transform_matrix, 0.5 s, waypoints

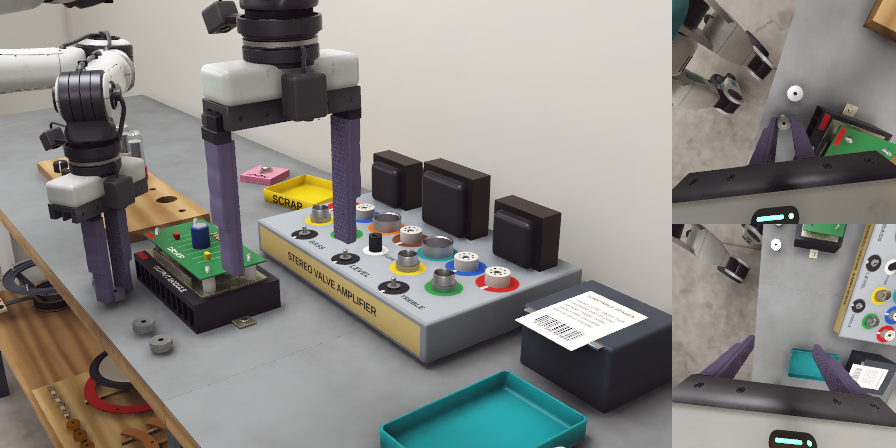R 524 -202 1017, 0 0 -100, 91 42 0, 108. L 313 121 839, 0 0 -100, 60 80 0, 23. Camera 467 -850 1288, 14 92 -36, 99 -16 -3
right matrix: -0.421 0.907 -0.003 0.524 0.907 0.421 -0.004 -0.202 -0.002 -0.004 -1.000 1.017; gripper: 0.108
left matrix: -0.798 0.603 0.003 0.313 0.603 0.798 -0.002 0.121 -0.003 0.000 -1.000 0.839; gripper: 0.023

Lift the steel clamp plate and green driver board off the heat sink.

right matrix: -0.421 0.907 -0.003 0.524 0.907 0.421 -0.004 -0.202 -0.002 -0.005 -1.000 1.016
left matrix: -0.797 0.604 0.004 0.313 0.604 0.797 -0.002 0.121 -0.004 0.001 -1.000 0.836; gripper: 0.034
